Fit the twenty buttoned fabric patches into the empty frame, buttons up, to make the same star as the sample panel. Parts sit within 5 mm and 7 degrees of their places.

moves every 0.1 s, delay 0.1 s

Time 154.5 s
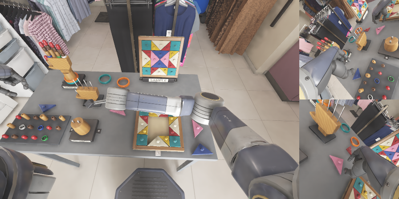C555 R461639335500600500482500598014t515527624i515568625m506543574r490540566l479539559e544595302 L372600327500600499439500420015t515473624i515432625m507456574r490460566l479461559e379586247 E502555

R497509502
hold
R501500499501500500500
hold
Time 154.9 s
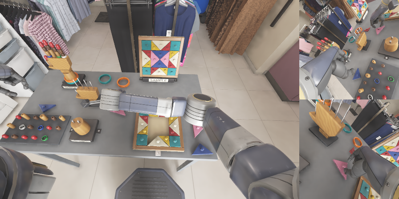C555 R459642336500600500483500599014t515527624i515568625m506543574r490540566l479539559e542595302 L372600327500600500439500421015t515473624i515432625m507456574r490460566l479461559e379586247 E502555

R501501499
R501506499
R501512499
R501512499
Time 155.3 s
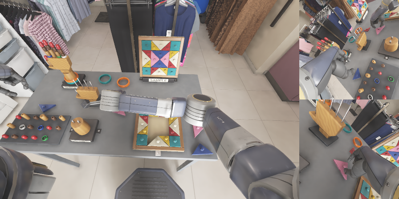C555 R459644336500600500483500599014t515527624i515568625m506543574r490540566l479539559e542597301 L372600327500600500439500421015t515473624i515432625m507456574r490460566l479461559e379586247 E502555

R501510500t500504500i500496500
R501506499i500495500
R501503499t500504500i500495500
Rt500504500i500495500
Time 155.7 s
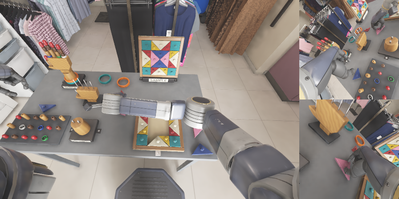C555 R459648336500600500483500599010t514529624i515565626m506543574r490540566l479539559e542598300 L372600327500600500439500421015t515473624i515432625m507456574r490460566l479461559e379586247 E502555

Rt501505500i501494500
Rt501505500i501494500
Rt501503500i501493500
Rt500500499i501492499
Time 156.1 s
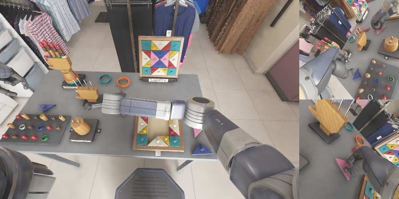C555 R459648336500600500483500599007t515531625i515562627m506543574r490540566l479539559e542598300 L372600327500600500439500421015t515473624i515432625m507456574r490460566l479461559e379586248 E502555

Ri501490499
R501501498t500504499i501491498
R501493498t501509498i502490496m500500499r500500499
R503483497499499500500t501514497i502487495m500500497r500500497l501501498e502491506
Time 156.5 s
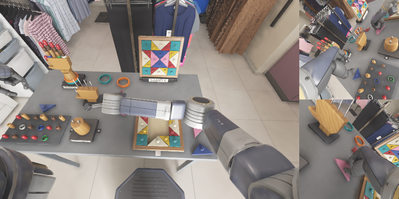C555 R459648336500600500483500599005t515530624i516556627m506544574r490540566l479539559e542597300 L372600327500600499439500421015t515473624i515432625m507456574r490460566l479461559e379586247 E502555

R508474496500492500500t501515496i502488495
R513472494500483500500m500500497r500500497l501501497
R522479491500477500500t502512497m500500497r500500497
R529488488500474500500m500500497l500500498
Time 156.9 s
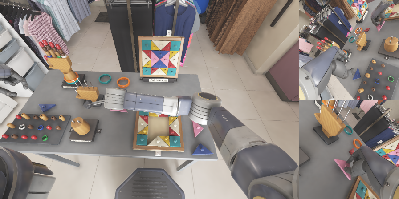C555 R463637334500600500466500594003t514532624i516556626m506544571r490541563l479540556e553595303 L372600327500600500439500421015t515473624i515432625m507456574r490460566l479461559e379586247 E502555

R532495486499473500500m500500497r500500497l500500498e550502494
R533498486499472500500e550498492
R533499486500472500500m500500497r500501497l500501498e548497489
R533499486500473500500e544496487
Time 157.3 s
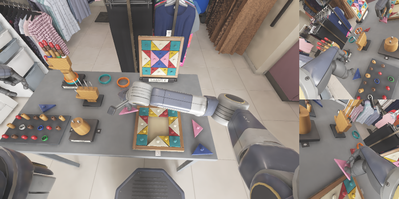C555 R476635328500600500431500572003t515532624i516556626m506544568r490540560l479540554e575595299 L372600327500600500439500421015t515473624i515432625m507456574r490460566l479461559e378586247 E502555

R533499486500473500500m500500497r500501497l500501498e540493486
R532500486499472500500
R533500486499472500500t502513496i502488496m500501497r500501498l500501498
R533500487500473500500
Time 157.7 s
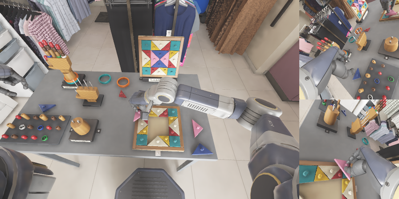C555 R490635322500600500408500538003t515532624i516556626m506544565r490542557l478541552e592592292 L372599327500600500439500421015t515473624i515432625m507456574r490460566l479461559e378586247 E502555

R533500486500473500500
R533500486500472499500
R533500487500472499500
R532501487499472500500
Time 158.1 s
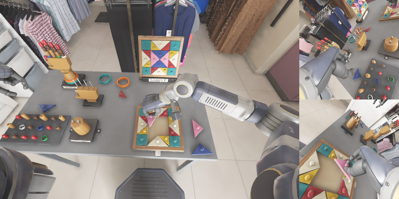C555 R505635316500600501400500497003t515533624i516557626m506545563r490542556l478542551e601590285 L371599327500600500439500421015t515473624i515432625m507456574r490460566l479461559e378586248 E502555

R531504487499473500500e508497493
R528508488500475499500e505497496
R518513493500484499500e500501499
R506516497500493499500
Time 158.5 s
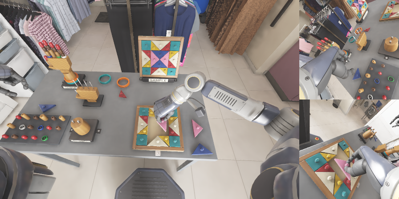C555 R517638311499600500408500461003t515533624i516557626m506545563r490542556l478542551e604590282 L371600327500600500439500421015t515473624i515432625m507456574r490460566l479461559e378586247 E502555

R501511499
R501503499500499500500
R501500499
hold
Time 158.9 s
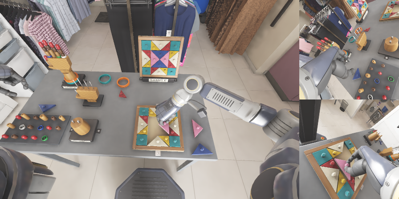C555 R517642311500600500410500457003t515533624i516557626m506545563r490542556l478542551e603591282 L371600327500600499439500421015t515473624i515432625m507456574r490460566l479461559e378586247 E502555

R501499499500501500500
R500500499500503500500
R500501498500504500500
R500504498500503500500
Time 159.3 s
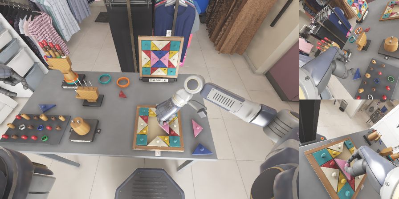C555 R517642311500600500408500460003t515533624i516557626m506545563r490542556l478542551e603592282 L371600327500600500439500421015t515473624i515432625m507456574r490460566l479461559e378586247 E502555

R501507499
R502508499
R502506499
R502503499
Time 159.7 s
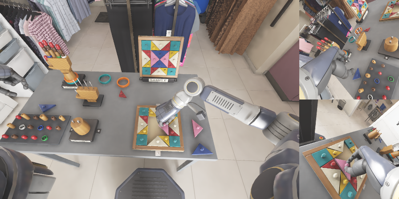C555 R517645311500600500408500461003t515533624i516557626m506545563r490542556l478542551e603593280 L371600327500600500439500421015t515473624i515432625m507456574r490460566l479461559e378586247 E502555

R502501499t501509498i501491497r500501500
Rt500503499i500497499
R501501499t500499500i500501500r500499500
Rt500498500i500502500r500499500
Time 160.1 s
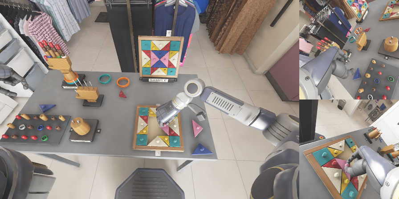C555 R518646311500600500408500461004t515532624i516557626m506545563r490543556l478542551e603594280 L371600327500600500439500421015t515473624i515432625m507456574r490460566l479461559e378586247 E502555

Rt500497500i499503500
Rt500496500i499504500
Rt500494500i499510499m500499505r500500503l500499504
Rt500498500i499510499m500499504r500499504l500499503
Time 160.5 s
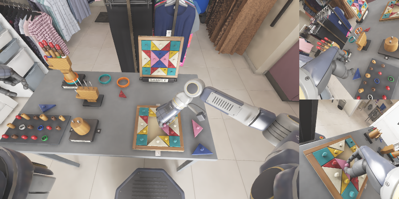C555 R518646311500600500408500461009t514528624i515560626m506545563r490542556l478542551e603594280 L371600327500600500439500421015t515473624i515432625m507456574r490460566l479461559e378586248 E502555

Rt501500500m500499508r500499507l501498506
R501498499t501500500i500502500m500500504l500500503 L500500499
R501489499500501500500m500501504r500499504l500500503 L499502501500499500500
R504479499500503500500m500500502r500500502l500500502 L497507503
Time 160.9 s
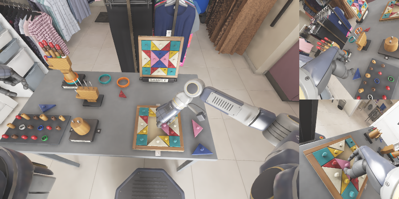C555 R518645311500600500408500462015t515527624i515569625m507544570r490541563l478540556e604593280 L371600327500600500439500420015t515473624i515432625m507456574r490460566l479461559e378586248 E502555

R515474500500510500500i500499500m500500502r500500502e516488490 L493519506501498501500
R529473502500517500500i500499500m500500502e525487476 L489532509501497501500
R542476503500522500500m500500502l501500501e529490463 L487539511500497500500
R550481504500524500500r500500501e527493455 L487541512500497500500
